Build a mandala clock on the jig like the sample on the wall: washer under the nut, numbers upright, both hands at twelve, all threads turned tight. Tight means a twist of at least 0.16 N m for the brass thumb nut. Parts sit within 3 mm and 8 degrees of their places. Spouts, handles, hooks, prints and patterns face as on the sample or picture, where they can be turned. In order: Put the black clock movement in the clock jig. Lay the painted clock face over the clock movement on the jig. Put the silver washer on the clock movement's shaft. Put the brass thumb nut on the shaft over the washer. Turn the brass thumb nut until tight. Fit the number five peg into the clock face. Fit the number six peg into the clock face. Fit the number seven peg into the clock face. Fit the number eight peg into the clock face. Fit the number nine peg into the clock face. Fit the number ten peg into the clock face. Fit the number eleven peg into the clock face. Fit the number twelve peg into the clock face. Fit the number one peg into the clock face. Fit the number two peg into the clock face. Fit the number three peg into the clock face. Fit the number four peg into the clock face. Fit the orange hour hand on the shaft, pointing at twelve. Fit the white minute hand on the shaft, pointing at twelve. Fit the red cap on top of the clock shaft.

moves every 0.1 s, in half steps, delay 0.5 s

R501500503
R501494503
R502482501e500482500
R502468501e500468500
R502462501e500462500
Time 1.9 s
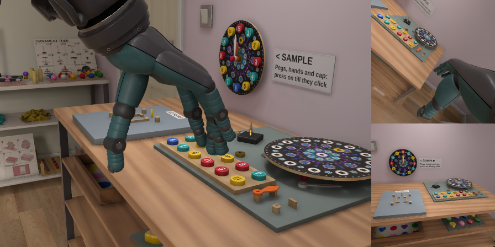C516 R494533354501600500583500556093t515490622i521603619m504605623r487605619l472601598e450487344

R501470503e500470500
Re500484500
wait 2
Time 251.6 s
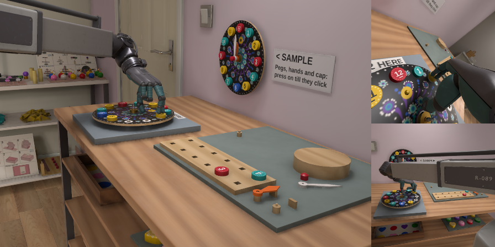C516 R474569545502599488578491438060t514512621i524586623m506587622r491532578l482532570e440519543

R497534503t502492501
Rt503491501i500494500m502492501
Rt503490501i500493500
Rt503489501m502491501
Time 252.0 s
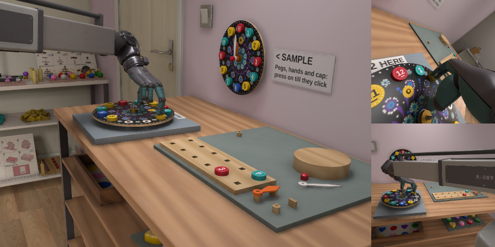C516 R474569546501599489577492437059t514515621i523588623m505589622r491532578l482532570e440519544

R499532502504498506500t503488501i500492501m502491501
R502522501498498499500t503488501m502491501
R503508499492498492500t503488501i500493501m502491501
R503498499492498492500
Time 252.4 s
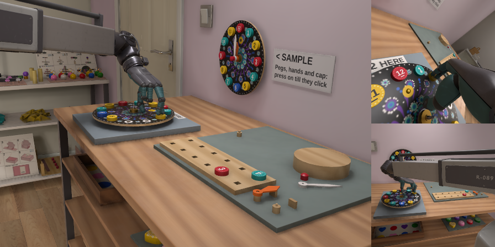C516 R474569546501599488577492437059t514515622i524588623m506589622r491532578l482532570e440519544

R501486498i500499500m500499500
R502478496504500500500t503492500i500504499m499505499
R504474495512500503500t500502499m499506499
R504482495511500505500t498507499i500504499
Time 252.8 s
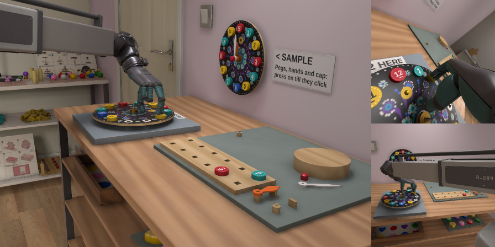C516 R474569545504599486577488438058t515511622i524583623m507584623r491532578l482532570e440520544

R503490497507500505500t498508499i500502500m499502500
R503496499503500503500t498505500
hold
hold
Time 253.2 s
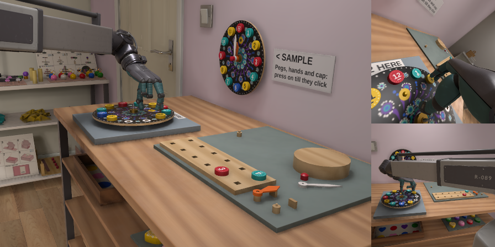C516 R474565545506599486577486438065t517502623i524582623m507582623r491532578l482532570e438518544

R509496484t500501500i500498500m500498500
R518494467502498501500t500504500i500495500m500495500
R531488437502496501500t500508500i500491500
R541486413502494501500t500510500i500495500m500495500
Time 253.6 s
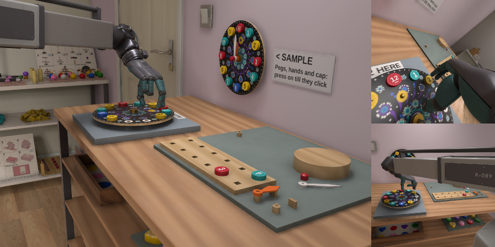C516 R474563545503599491578491438061t515510622i524585623m506585623r491532578l482532570e439514541

R547484398502494501500i500495500m500495500
R551486393504494502500t500499500i500497500m500495500
R552490392504492502500t500498500i500497500m500496500
R551494389502492501500t500499500
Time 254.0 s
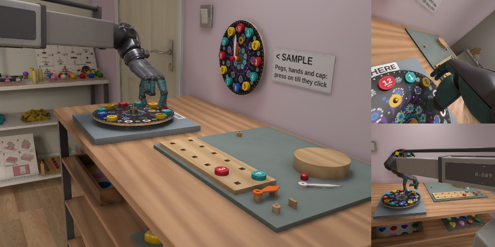C516 R477563540503600491578492438055t515512622i524582623m506582623r491532578l482532570e440513538

R552496387502494501500t500502500
R554498386502494501500i500498500m500499500
R553502388502492501500t501508498i500495499m500496499r500499497l501500499
R553506390502492501500t500502500i499500500m501500500r500500499l500500501
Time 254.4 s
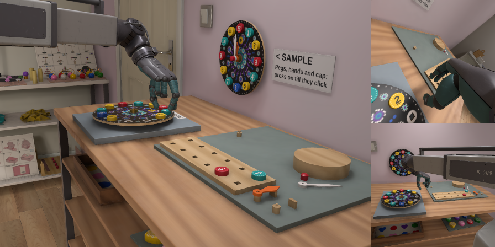C516 R487559519503600494581494442043t515518622i524576623m506576623r491532578l482532570e447510517

R553510390502494501500i500501500m500501500l500500501
R552512392502494501500
R551514393502492501500
R551518393502492501500i500501500
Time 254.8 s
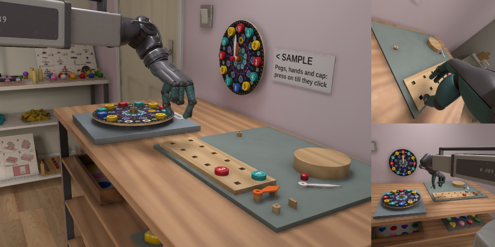C516 R497559495502600496584496446040t515519622i524574623m506574623r491531578l482532570e454508493

R550520395502494501500
R545524402502494501500
R537524422502496501500
R526524448
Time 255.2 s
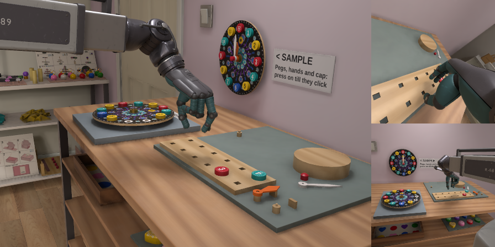C516 R509561469501600498588499452038t515521622i524574623m506574623r491532578l482532571e464509465

R513518475500498500500
R506512492
R502506501
hold
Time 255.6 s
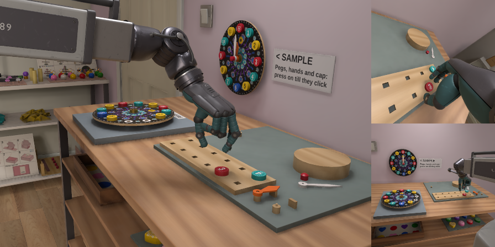C516 R518565451500600500590500456039t515521622i524575623m506574623r491532578l482532571e469512450

hold
hold
hold
hold
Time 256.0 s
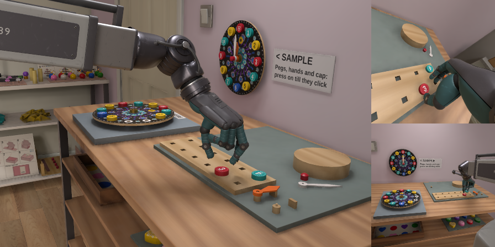C516 R520568446499600500590501457039t515521622i524575623m506574623r491532578l482532571e472515443

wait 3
R502504501
R501510503
R501518503
R501524503
R502526501
R500524500
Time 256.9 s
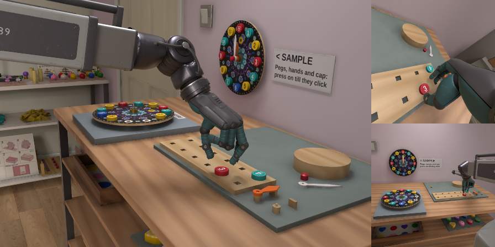C516 R520569446500600500590500457039t515521622i524575623m506574623r491532578l482532571e472515444

R500516500
R502510501
hold
hold
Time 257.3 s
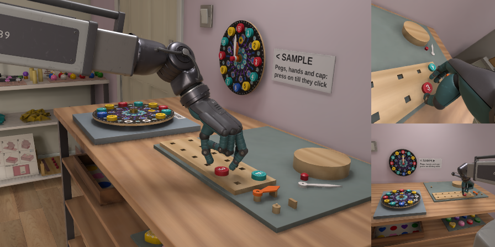C516 R520573447500600500590500457039t515521622i524575623m506574623r491532578l482532571e472518444

hold
Rt500504500i500497500m500497500
Rt500508500i500493500m500493500
Rt500511500i500490500m500490500
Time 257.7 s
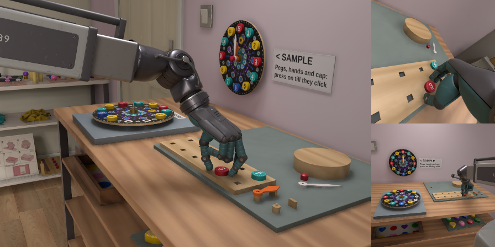C516 R520576447500600500590500457039t515521622i524575623m506574623r491532578l482532571e472521444

Rt500502499i500493500m500495500
Rt500506498i500498499m500498499r500499499l501500499
Rt501514496i499496499m500496498r500499496l501500497
Rt502521493i499493498m500492497l502499496
Rt502519494i499492498r500499496l502499496
Ri499490498m500490497r500499496l502500496
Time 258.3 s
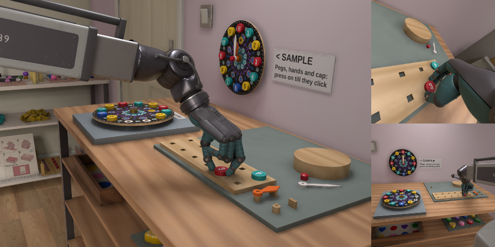C516 R520576447499600500590501457026t515527623i524567623m506567623r491532578l482532571e472521444

Rm500489496r500499496l501499496
Rr500499496l501499496
Rr500499496l501499496
Rr500499496
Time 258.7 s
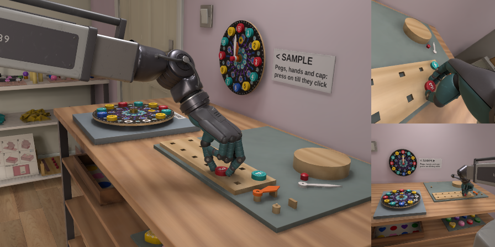C516 R520576447500600500590500457023t515529621i524568623m506568623r492531575l483531567e472521444

Rr500499496l501500498
R502494501r500499496l500500498
R502486501
R500476500r500500496l500501499
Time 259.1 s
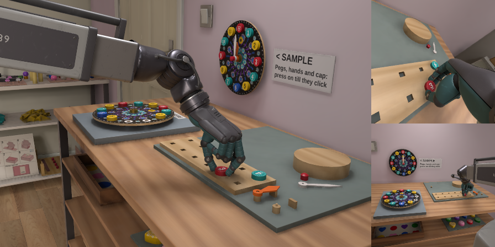C516 R520576447500600500590500457023t515529622i524567623m507567623r492529571l484530561e472521444

R498468506
R490464520
R478468543500502500500
R462470569500504500500
R451474590500504500500r500501497l501500500
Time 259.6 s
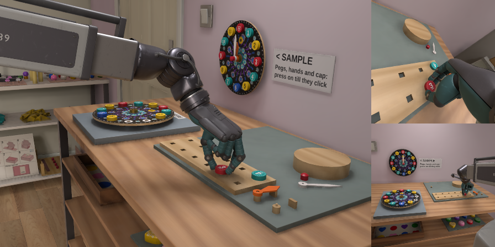C516 R520574447499600500590500457023t515529622i524567623m507567623r492528567l483530558e472520444

R445478600
R443480604502504501500
R441484603501504503500
R441488603501504503500
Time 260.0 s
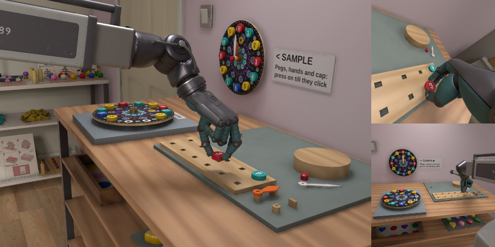C516 R518567451500600500590500456023t515529622i524567623m507567623r492528565l483531557e470514448

R441492603
R443496604501504503500
R443498604
R443502604501504503500
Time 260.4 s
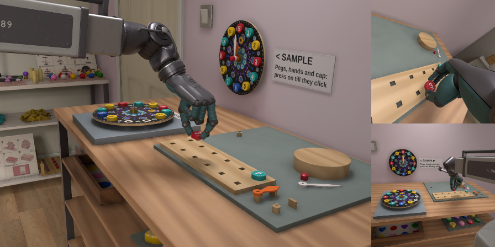C516 R506562471500600500589500453023t515529622i524567623m507567623r493529564l483531556e461510465

R441504603
R444508602502504501500
R446514599
R454518585501502503500
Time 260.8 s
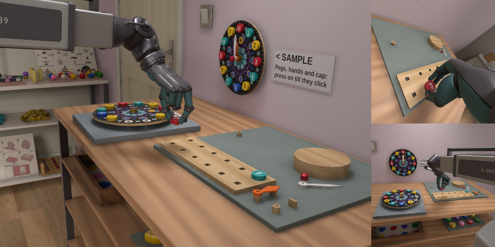C516 R491560496499600500587501451023t515529622i524567623m507567623r493529564l483531556e449508490

R466522561501502503500
R480520537
R493514517
R501508503
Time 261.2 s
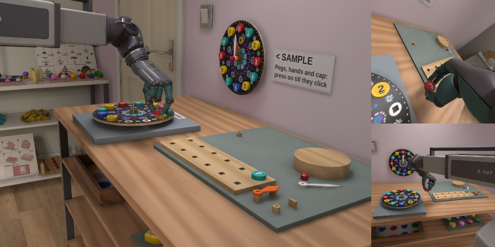C516 R479561518499600501585501448023t515529622i524567623m507567623r493529564l483531556e440510510

hold
hold
hold
hold
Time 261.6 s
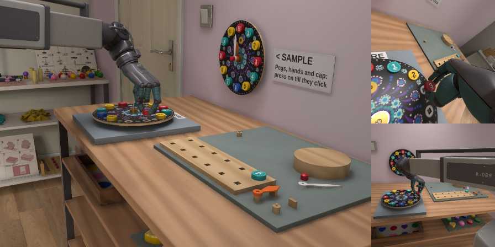C516 R472565530499600501585502447023t515529622i524567623m507567623r493529564l483531556e436512518

hold
hold
hold
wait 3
R502500496
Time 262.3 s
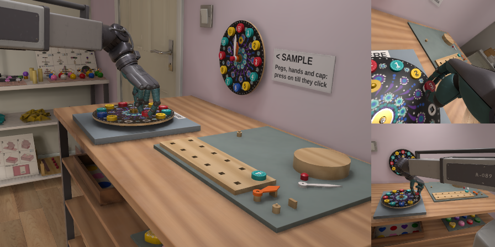C516 R472566530498600501585502447023t515529622i524567623m507567623r493529564l483531556e436513519

hold
R503500499
hold
R503500499500502500500
R501504498499506497500
R501508498498508495500
R501508498498506495500
R501508498
hold
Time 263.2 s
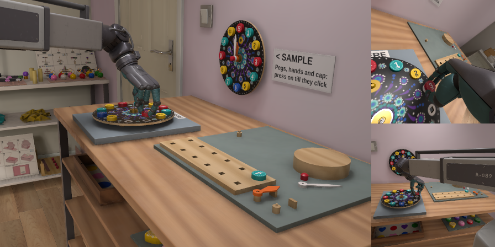C516 R472566530498600501585502447023t515529622i524567623m507567623r493529564l483531556e437513518

Rt502513496i499493498m499492497r499500499
R502500501t501505499i500498500m500497499r500500499
Rt500499500i500501500m500501500r501500500l501500500
Rr501500500l501500500
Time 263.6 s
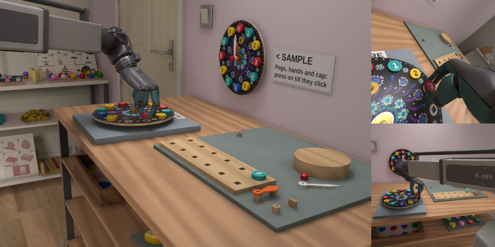C516 R472567530501600500582499443023t515529622i524567623m507567623r493529564l483531556e436515520

Rt499499500i500501500m500501500r500500499l499500500
Ri500501500m500501500r499500500l499500500
Rt500497500i500503500m500503500
Rt500496500i500504500m500504500l501500500
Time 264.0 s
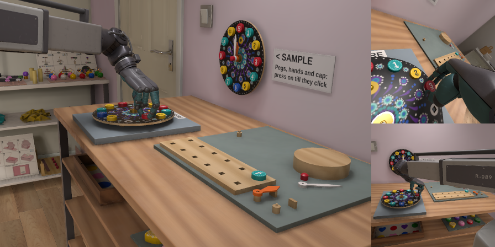C516 R472568530501600500582499443024t516528622i524568623m506567623r493529564l483531556e436516520

Ri500503500m500503500r500500501l501500502
Rr499501505l500501505
Ri499500500r499501506l500499508
R503492499t500496500i499504500m500504500l499501509
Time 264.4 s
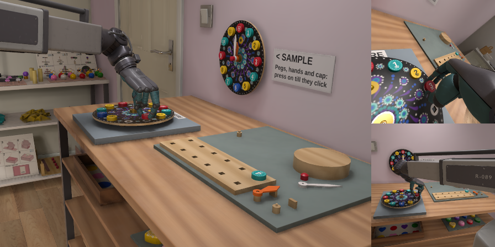C516 R472568530501600500582499443028t515527622i524569623m507569623r493529564l483531556e436516520

R503484499t500492500i499507500m500507500r500500506l500500504
R501482498t500489500i500510500m500510500r500500505l500501503
R501488498t500488500i500511500m500511500r500500505l500501502
R503494499t500488500i500512500m500511500r499502504l500502506
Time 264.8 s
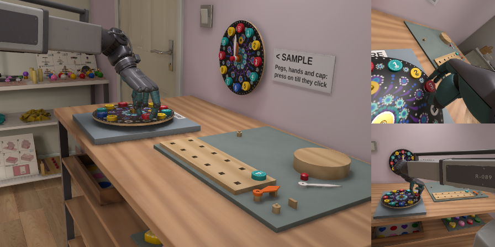C516 R472568530501600500582499443035t515523622i524572623m507573623r492529567l483531559e436516520

Rt500488500i500511499m500512500
Rt500491500i500508499m500509500l500501504
Ri500505499
hold
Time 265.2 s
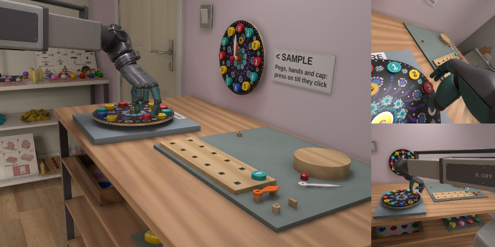C516 R472565530501600500582499443051t515515622i524581623m507581623r492530575l482531565e436513520

R499500502
R492500508496504500500
R485502515492506499500
R476504527486510496500
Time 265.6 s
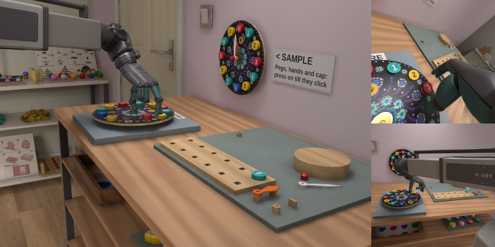C516 R472565530501600500582499443077t515501622i524593622m507594623r491532579l482532570e436513520

R469506533484512496500
R469508533484512496500
R477510525486510496500
R488510514492506499500
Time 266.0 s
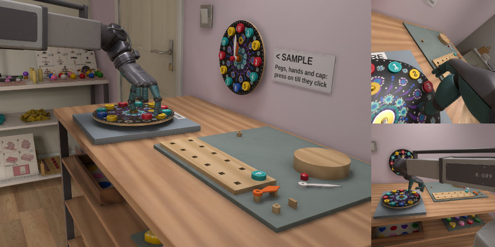C516 R470565531502600498581497442080t515500622i524595622m507595623r491532579l482532570e435513521

R496508505
R500508500
R503512499
R502526501507502509500
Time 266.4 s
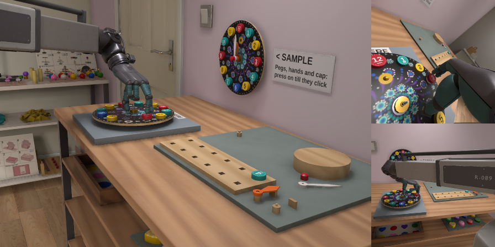C516 R464566537504599487576488436080t515500622i524595622m507595623r491532579l482532570e430516533

R499534502513502516500
R498534504510502513500
R498532506504500506500t501497500i500499500
Rt501496500m499496501
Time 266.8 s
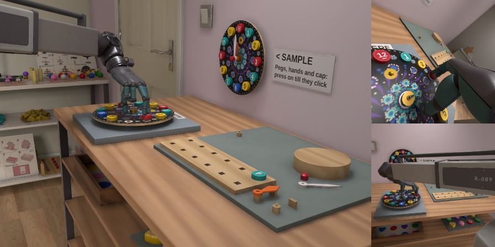C516 R463568538505599485575486435080t515500622i524595622m507595623r491532579l482532570e429519538

R496530505t502494500i501497501m500495502
R496530505t502493500i501496501m500494502
R496530505t503492501i501495502m500492503
Rt503490501m500491503
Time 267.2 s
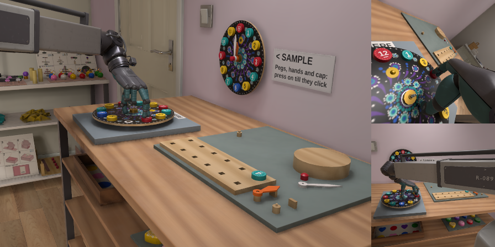C516 R462569539498600490575495434079t514504622i523597621m506598621r491532579l482532570e432518536

R497530503i501494502m500490503
Rt504488500i501494501m500489503
R497528503503498503500t504487499m500488502
R503518499498498499500t504486499i500495501
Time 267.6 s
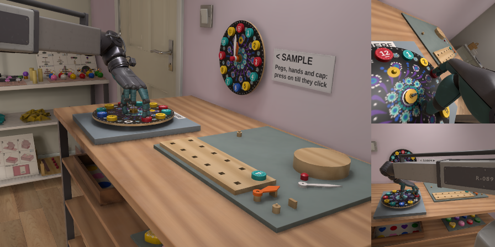C516 R462569539499599490575494434079t513505621i523598621m506600621r491532579l482532570e431519537

R507506494494498493500t504487499m501487502
R505494493494498493500t504490499m501488501
R502482496t504494499i500501500
R502474496505500498500t501500500i500503499m500504499
R504476495511502500500t498507500i500504499m500508498
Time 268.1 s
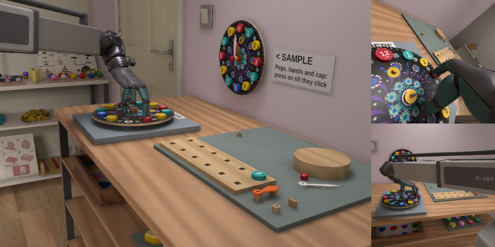C516 R462569539500599488575492434080t514500622i524593622m506597623r491532579l482532570e431519537

R504484495509502504500t497508501m500508499
R505490498505500504500t498506500
Rt499503500
hold
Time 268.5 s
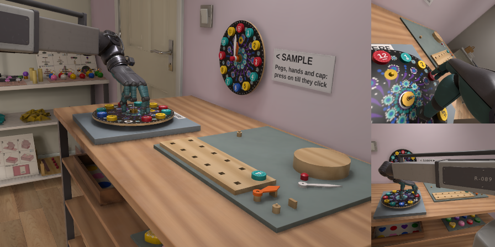C516 R463567539503599486575488435083t518491621i524591622m507586624r491532579l482532570e429518537

hold
R510494487500488500500t499502500i500490501m500499499
R523486471502474501500t499505500i500487501m500495499
R542478446502454501500t500508500i500485501m500492500
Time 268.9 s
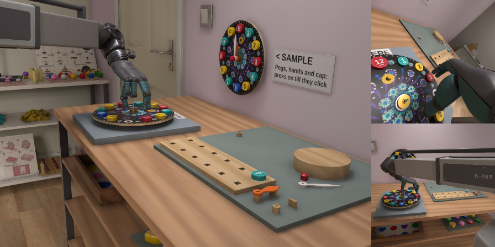C516 R463563538502600491575493434081t516499622i524595622m507594623r491532579l482532570e430513534

R559476427502436501500t500510500m500490500
R568484411504424502500t500510500i500493500m500489500
R573494403504420502500t500509500i500495500m500489500
R576500402502420501500t500507500m500495500
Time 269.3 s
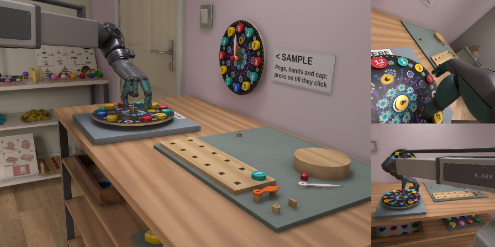C516 R465562535502600492581494441074t515502622i524587622m507593623r491532579l482532570e431512529

R578500402502420501500t500507500m500495500
R576502402503418503500t500500499i499498500r500499499
R576502402503418503500t501514497i499490499m499489498r500499496l501499498
R578502402503420503500t500498500i499500500m500498500r500500499l500500501
